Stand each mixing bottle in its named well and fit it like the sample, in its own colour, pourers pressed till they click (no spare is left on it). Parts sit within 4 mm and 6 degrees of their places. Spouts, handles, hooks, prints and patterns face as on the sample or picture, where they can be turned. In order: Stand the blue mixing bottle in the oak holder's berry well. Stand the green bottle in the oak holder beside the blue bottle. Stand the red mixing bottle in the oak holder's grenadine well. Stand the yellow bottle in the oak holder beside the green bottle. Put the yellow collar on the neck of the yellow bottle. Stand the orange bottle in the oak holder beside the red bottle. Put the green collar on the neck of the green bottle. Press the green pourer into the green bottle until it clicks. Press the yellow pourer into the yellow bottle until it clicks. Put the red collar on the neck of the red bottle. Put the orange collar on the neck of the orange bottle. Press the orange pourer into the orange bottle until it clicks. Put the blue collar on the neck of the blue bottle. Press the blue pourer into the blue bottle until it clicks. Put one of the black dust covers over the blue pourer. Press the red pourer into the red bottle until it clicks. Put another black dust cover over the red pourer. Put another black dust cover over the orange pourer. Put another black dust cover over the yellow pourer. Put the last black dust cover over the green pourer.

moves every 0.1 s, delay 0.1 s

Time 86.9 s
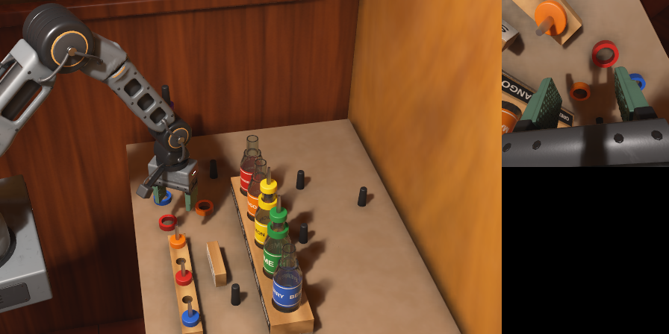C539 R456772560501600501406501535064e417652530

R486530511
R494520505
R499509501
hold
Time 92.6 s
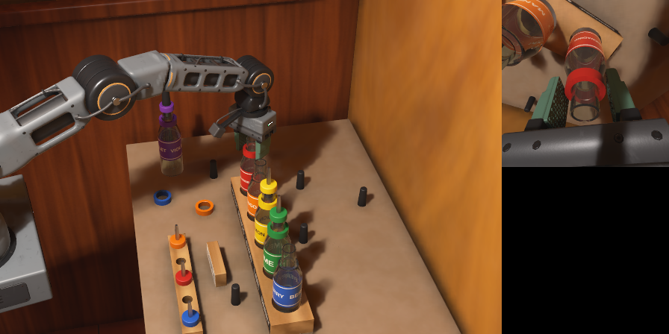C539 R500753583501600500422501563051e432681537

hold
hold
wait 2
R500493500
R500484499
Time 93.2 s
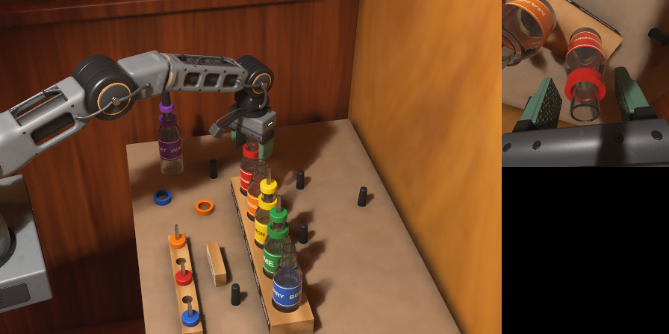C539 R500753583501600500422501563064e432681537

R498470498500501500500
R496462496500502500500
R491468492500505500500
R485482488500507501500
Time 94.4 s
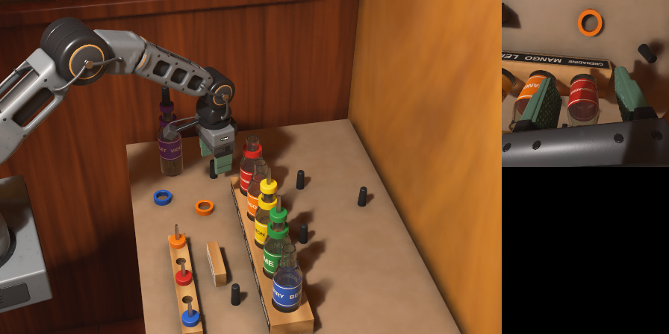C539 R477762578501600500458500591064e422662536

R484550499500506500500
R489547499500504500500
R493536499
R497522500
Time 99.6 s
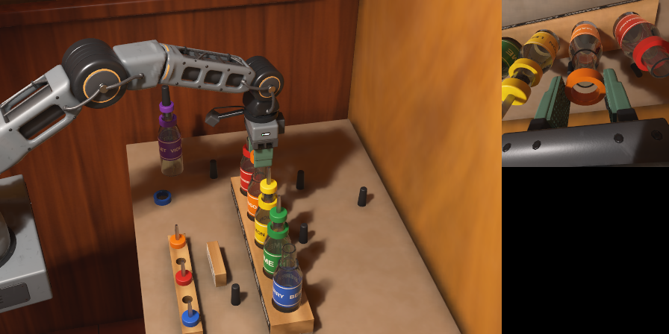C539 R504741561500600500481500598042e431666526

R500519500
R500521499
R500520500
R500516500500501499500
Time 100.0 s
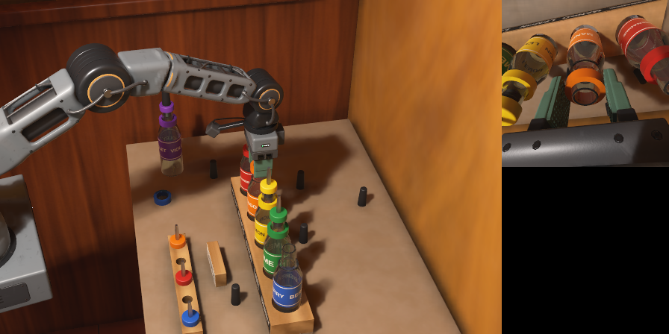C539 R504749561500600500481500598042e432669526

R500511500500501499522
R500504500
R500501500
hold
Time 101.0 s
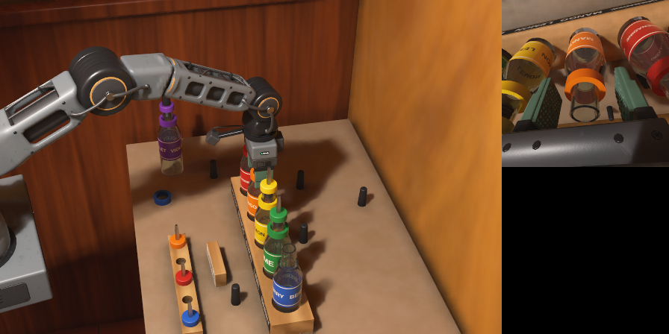C539 R504753561501600500481500598064e433671527

R498473499
R494465499500502500500
R488468498500506500500
R482480497500510501492
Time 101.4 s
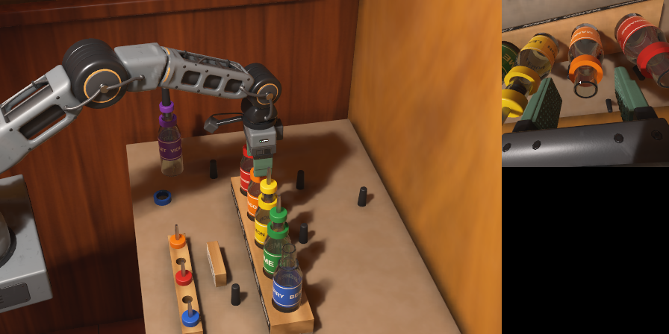C539 R503741561502600500484500599064e429663525

R477494495500514501500
R473503493500516500500
R473509491500517500500
R476511490500517500500
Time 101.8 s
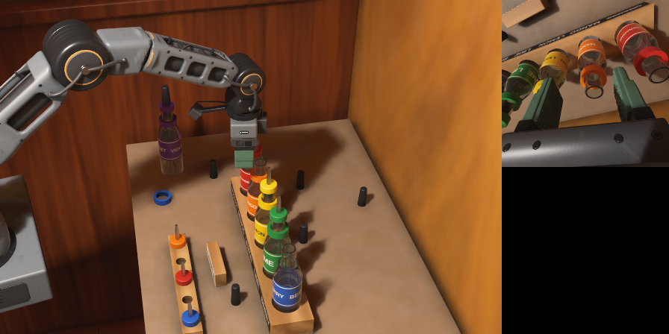C539 R494738559501600500501500600057e424655524

R480513490500518500500
R482513489500518500500
R483513489500517501500
R484513489500517501500
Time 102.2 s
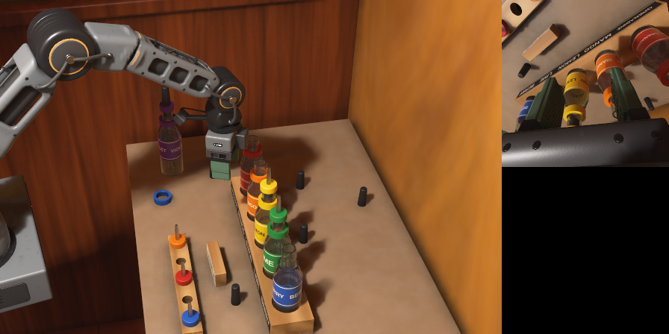C539 R485744554501600500527499596056e420650522

R484513490500517500500
R483514491500518500500
R482515491500518500500
R482515491500517500500
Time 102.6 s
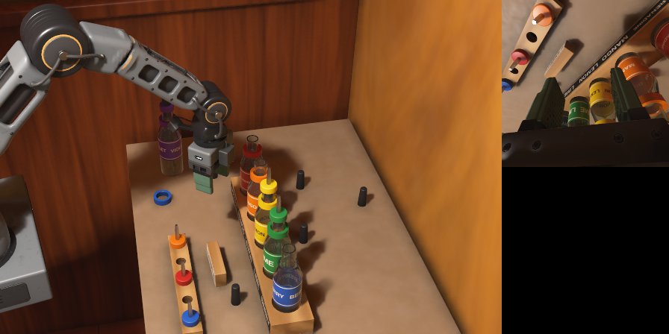C539 R478749550501600500551499586056e418647520

R480515492500517500500
R479515492500517500500
R477516491500517500500
R475517491500517500500
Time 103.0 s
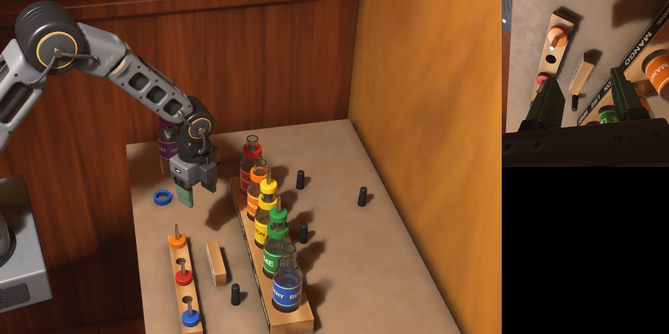C539 R470756546501600500571499571056e416646520

R476520492500515500500
R480523493500512500500
R487523495500507500500
R494517498
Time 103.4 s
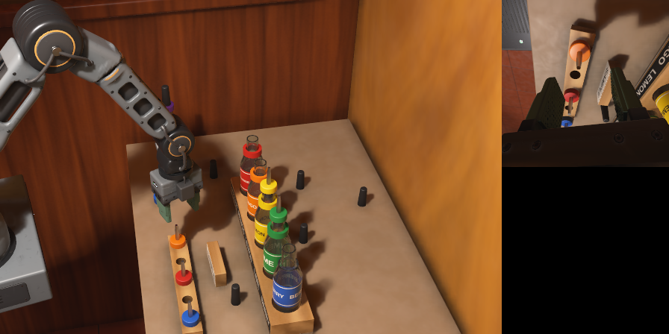C539 R460766542501600500585499552056e417646520

R499509500
R500503500
hold
hold
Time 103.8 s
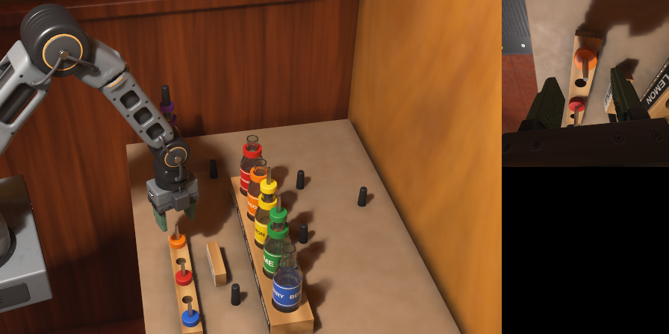C539 R459769542501600500586499551056e418648521

R500513500
R500527500
R501534500
R501531500500500500486
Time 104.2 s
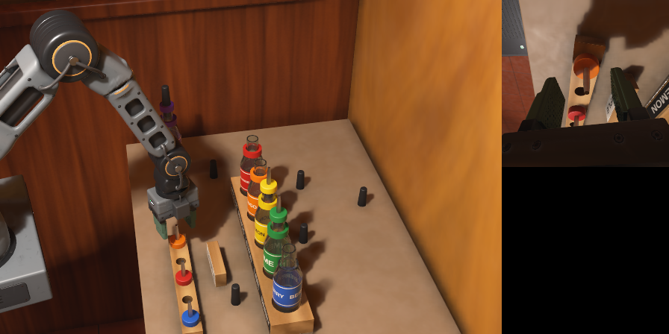C539 R459778542501600500586499552056e423654524

R500523500
R500515500
R500507500
hold
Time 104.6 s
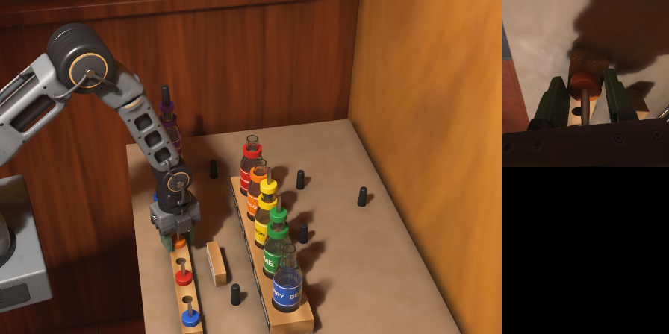C539 R459786542501600500586499551042e426659525

hold
R500500500500500500460
R500500500500500500460
R499500500500500500466
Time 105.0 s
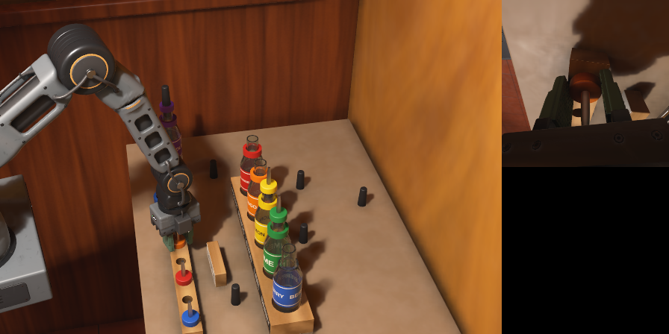C539 R459786542501600500586499551033e426659525

hold
R500500500
hold
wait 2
R500494500
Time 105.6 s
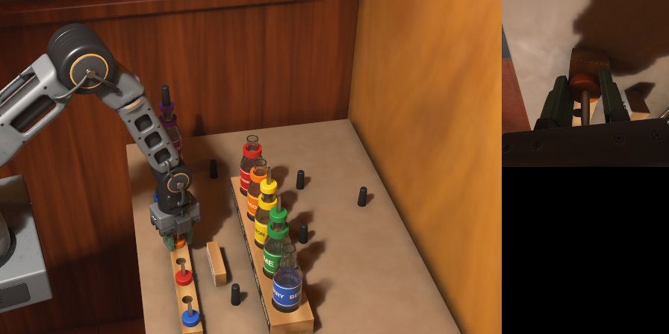C539 R459786542501600500586499552033e426659525

R500487500
R500479500
R502472501
R510464504500497500500
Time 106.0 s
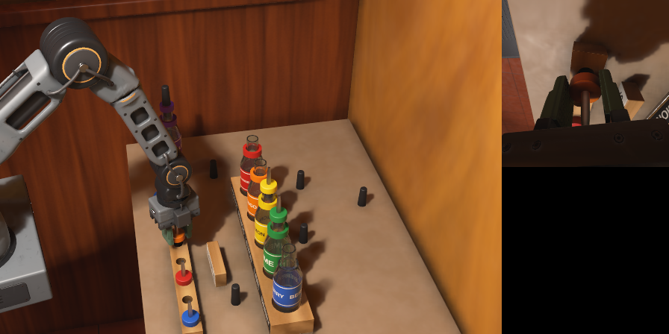C539 R459779542501600500586499552033e424656524

R518458507500493500500
R526457510500490500500
R530459512500488500500
R533462513500486500500
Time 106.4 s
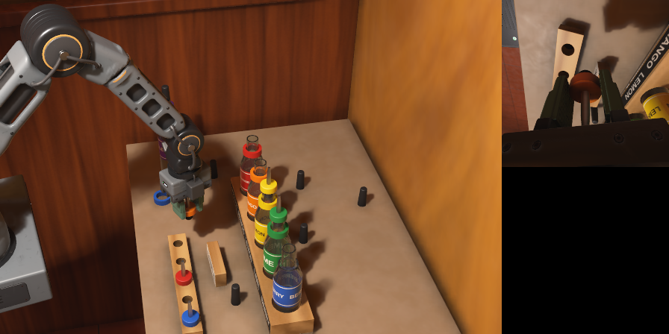C539 R467762546501600500580499561033e418648521

R534464513500484500500
R533468513500483500500
R533470513500482500500
R533472513500482500500
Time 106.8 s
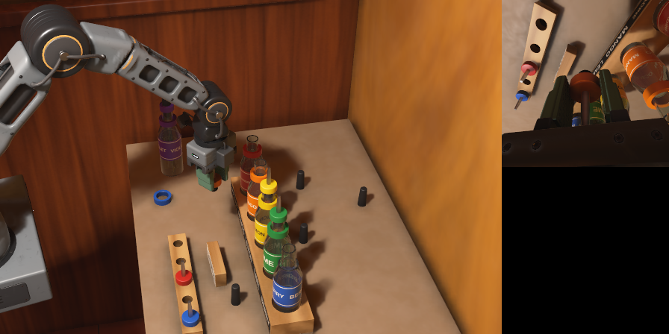C539 R483745552501600500560499580033e419649521

R534472513500483500500
R536473514500484500500
R536474515500486500500
R531483513500489499500
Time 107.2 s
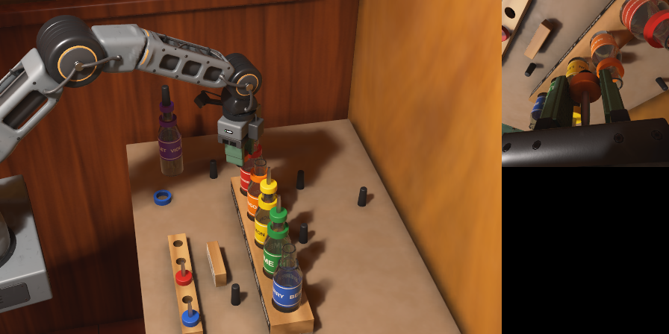C539 R496735557500600500542500591033e423654522

R523495509500492499500
R514505505
R507511503
R502508501
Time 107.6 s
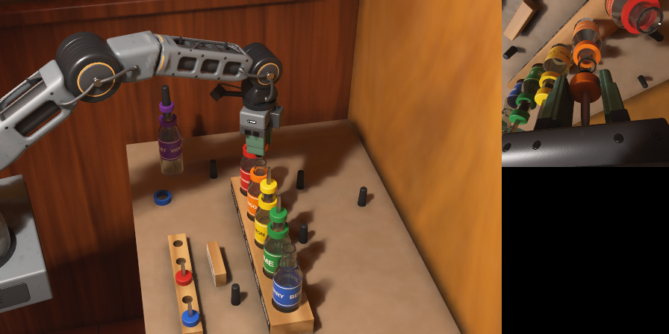C539 R504734561501600500533500594033e430664525

R501503500
hold
R500500500
hold
R500504501
R500508500
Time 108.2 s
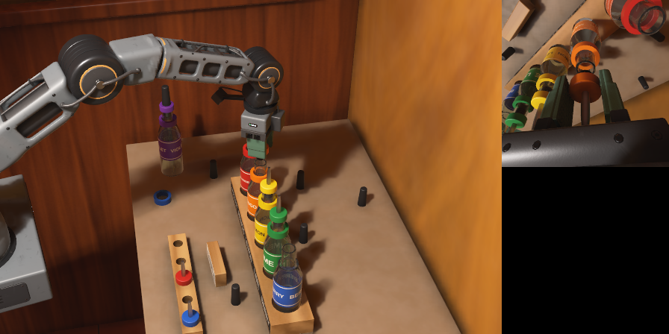C539 R504735561501600500533499594033e430664525

R500511500
R500511500
R500512500
R500513500
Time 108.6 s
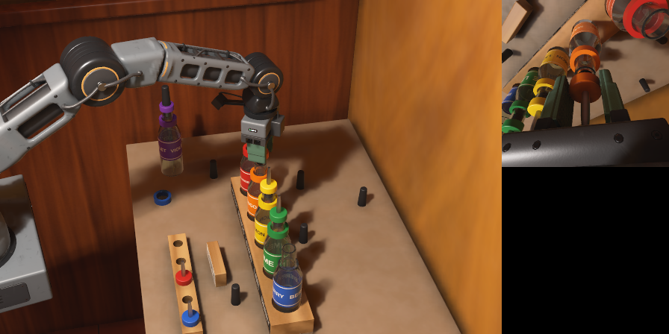C539 R504740561501600500533499594033e431666526

R500514500
R500515500
R499518500
R500522500500499501500
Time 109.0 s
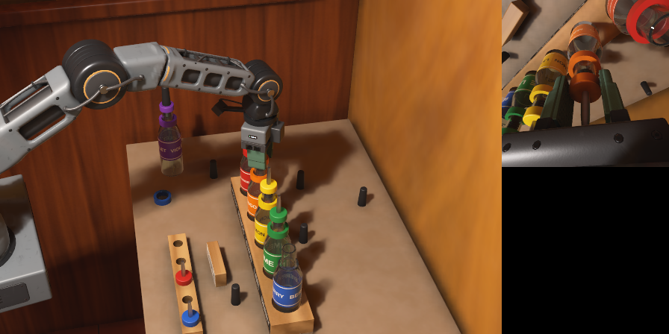C539 R505743561502600501533499594033e432667526

R500522500
hold
hold
R499514500
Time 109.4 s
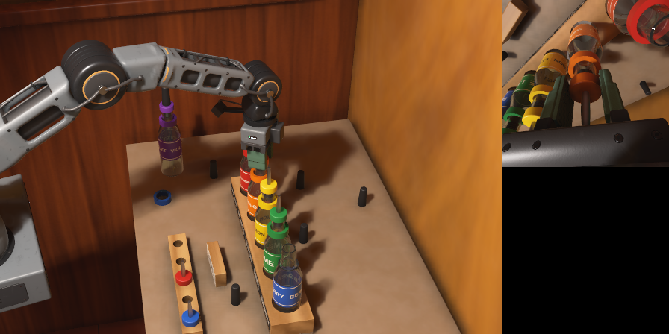C539 R505743561502600501532498595033e432667526

R499507500
R499502500
R499497500
R499496500
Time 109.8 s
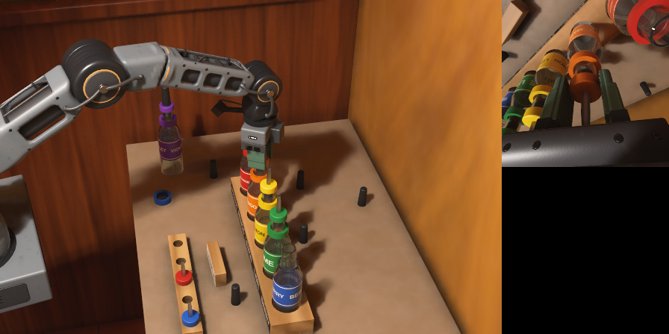C539 R504743561502600501532499595033e431667526

R500496500500500500500
hold
hold
R500501500
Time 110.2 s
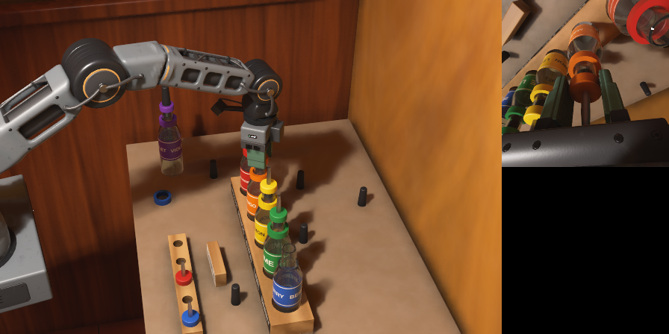C539 R504742561501600501532499595033e431666526

R500502500500500500523
R500502500
hold
hold
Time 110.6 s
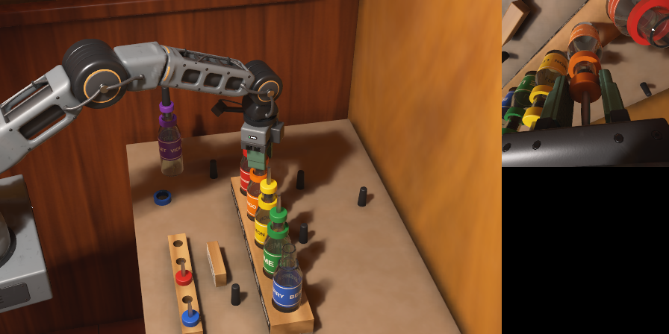C539 R504743561501600500532499595033e431667526

hold
hold
hold
hold
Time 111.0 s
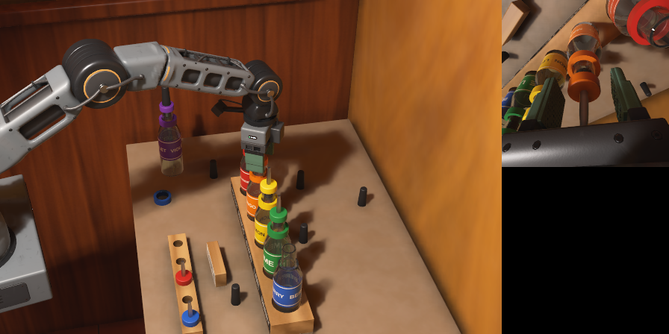C539 R504743561501600501532499595056e431667526

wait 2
R500493500500500500508
R499485500
R495480501
R489481503500499500500
R479492506500497500500
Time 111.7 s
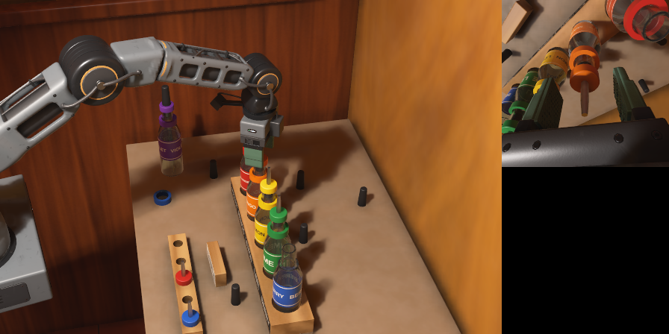C539 R503738561501600501532499595064e430664525

R468506509500495500500
R461519513500493500500
R459526516500492500500
R459531517500492501500
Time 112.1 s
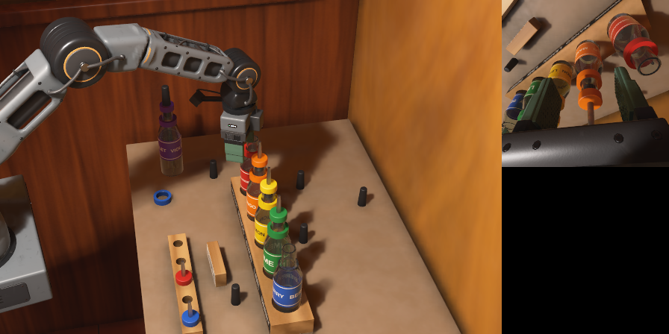C539 R489740566502600501524499597064e421654527

R460533518500492501500
R462534518500492500500
R462535518500492500500
R462535519500493501500
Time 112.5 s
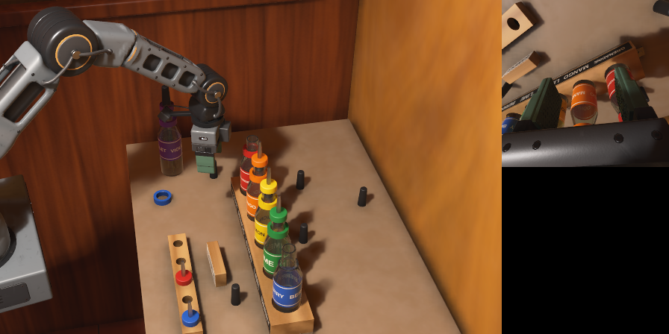C539 R475753572501600501514499599064e418654531

R462534519500493501500
R461533519500493500500
R461532519500494500500
R466533517500496500500
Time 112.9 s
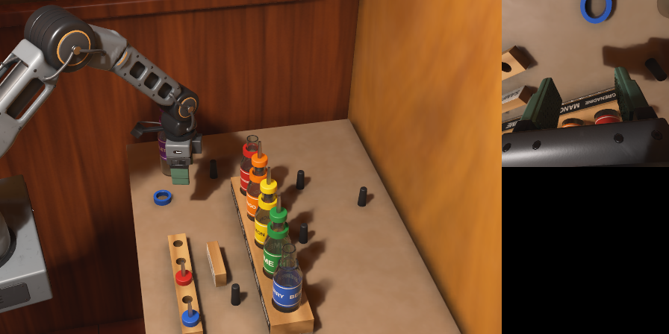C539 R456769581501600500502499600064e414658542

R472534514500497500500
R483528509
R493519504501499500500
R499510501
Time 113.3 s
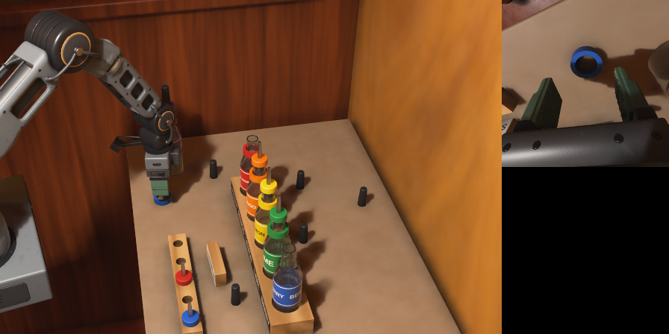C539 R446781586501600500499500600064e413663547

hold
hold
hold
R500506499
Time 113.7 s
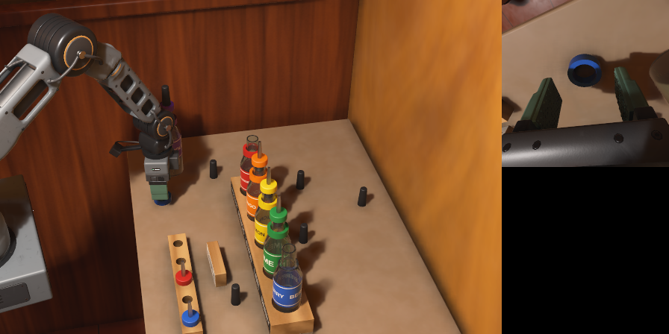C539 R446784586501600501498499600064e413665548

R500513499
R500517500
R501516500500500500486
R500512500
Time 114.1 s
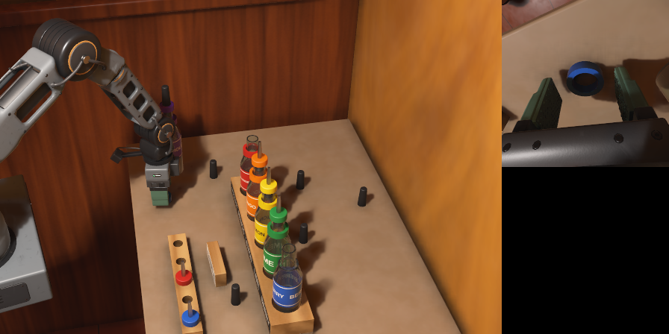C539 R446789586501600501499499600064e414668549

R500507500
hold
R500501500
R500500500500500500488
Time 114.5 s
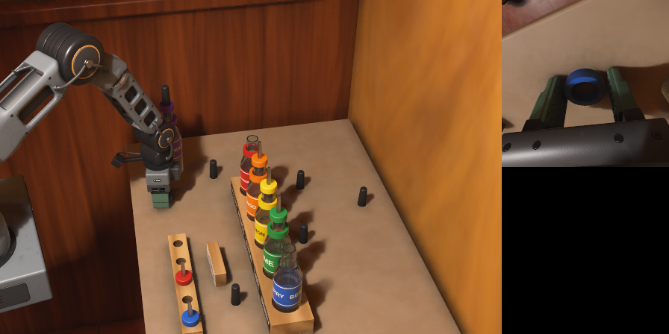C539 R446792586501600501499499600050e415671550

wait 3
R500500500500500500494
hold
hold
R500493499
R502485497
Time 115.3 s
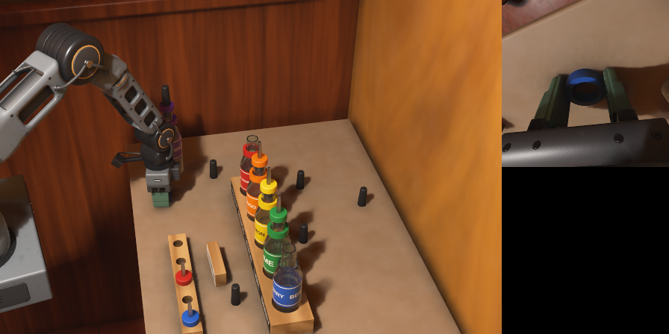C539 R446792586501600501499499600042e415671550

R507477489
R513473479500499501500
R519473469
R523476462499498500500
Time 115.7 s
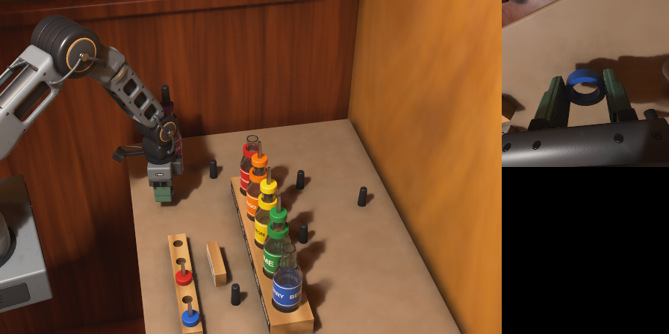C539 R450782580501600501498499600042e416662543

R526480458
R527481457500498500500
R528482458500498500500
R528481458
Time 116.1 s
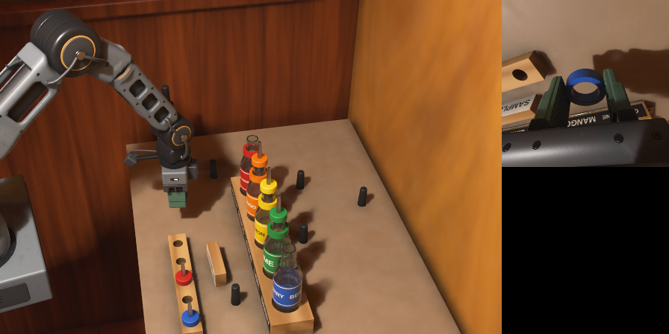C539 R461773563501600501495499600042e420655531

R528481459499498500500
R528479459500497500500
R527479459
R526478459499498500500
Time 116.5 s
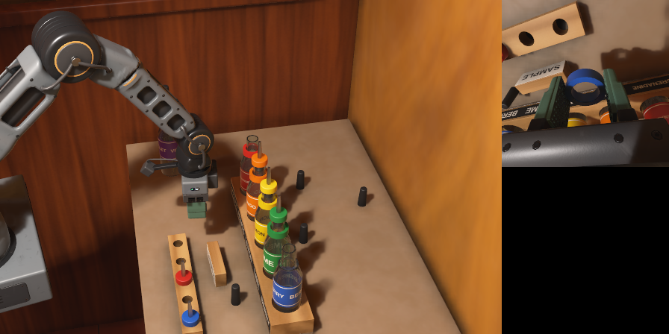C539 R473764545501600501492499600042e422651519

R525479458499497500500
R525478458
R523478457500498499500
R523478458500498499500
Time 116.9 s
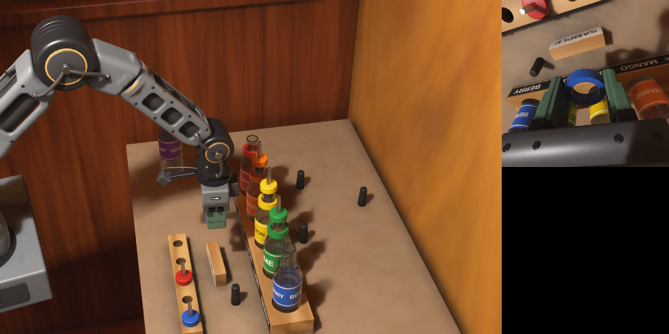C539 R482757530501600501489499599042e423649512

R524478458499498500500
R526478459499498500500
R529478461500498500500
R532477464500498500500
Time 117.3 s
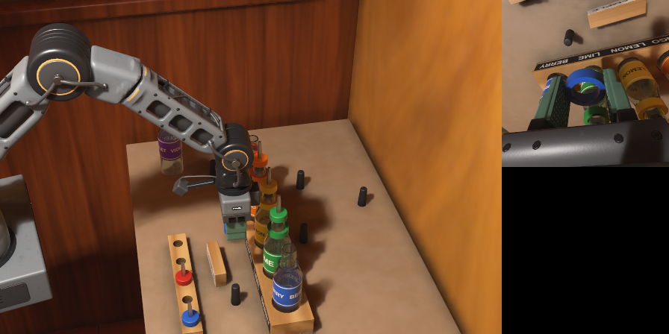C539 R493747512501600500486500599042e424648503

R537478470500498500500
R540480476499498500500
R537489484499498500500
R530498490500498499500
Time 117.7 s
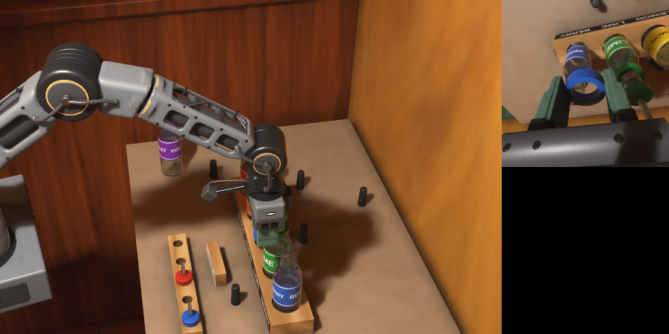C539 R510737498501600500482500598042e432657496

R519507495
R510511498
R503509500
hold
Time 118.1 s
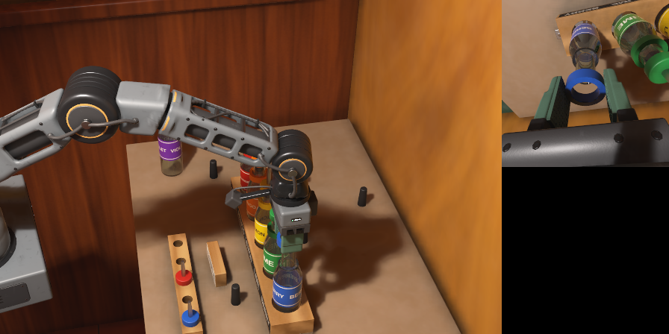C539 R517740496501600500481500598042e436663496

hold
hold
R500504501
R500508500
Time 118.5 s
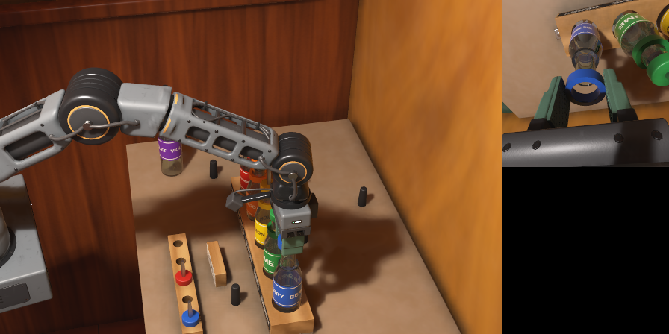C539 R517740496502600500481500598042e436664496

R500514500
R500518500
R500521500
R500521500
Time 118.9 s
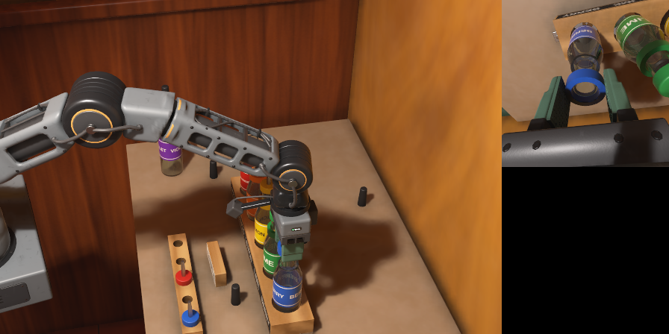C539 R517745496502600500481500598042e437665496

R501516500
R500510500500500500522
R500504500
R500501500
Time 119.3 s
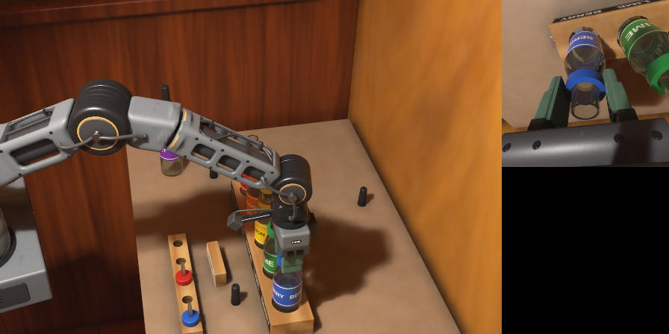C539 R517752496501600500481500598042e439669496

hold
hold
hold
hold
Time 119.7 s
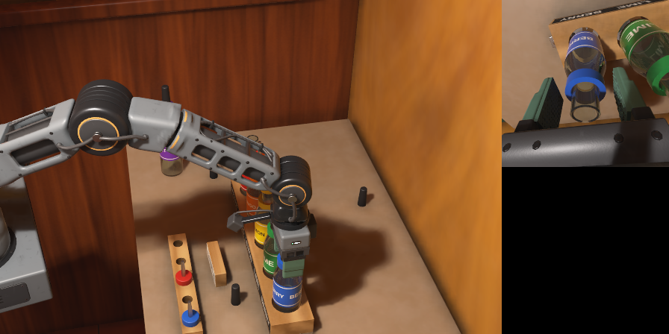C539 R517753496501600500481500598064e439669496

hold
R500493500
R500484500
R497472500500499500500
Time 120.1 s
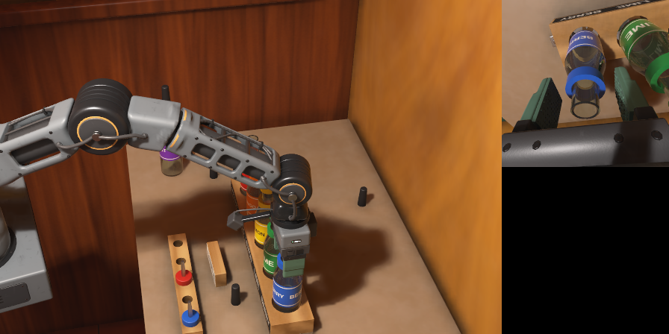C539 R517750496502600500481500598064e438667496

R493465499500497500500
R486469497500493500500
R479480495500489500492
R475493494500485501500
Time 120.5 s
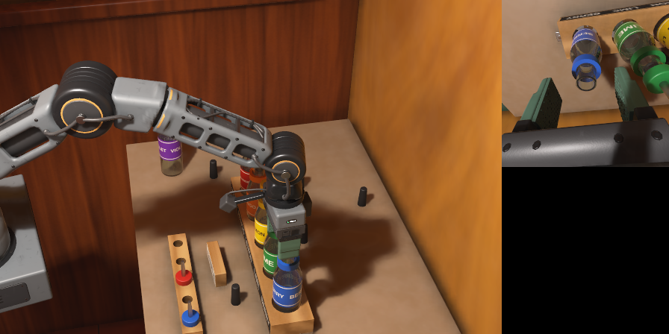C539 R513738495502600500474500597064e434660495

R472502493500483501500
R473509493500482500500
R476510493500482500500
R480511494500482500500
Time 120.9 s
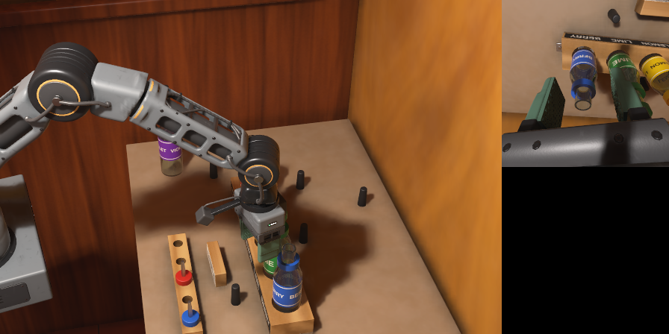C539 R502740492502600501451500587056e427651494

R483512495500482500500
R484512496500482500500
R485511496499483501500
R485512496499483501500
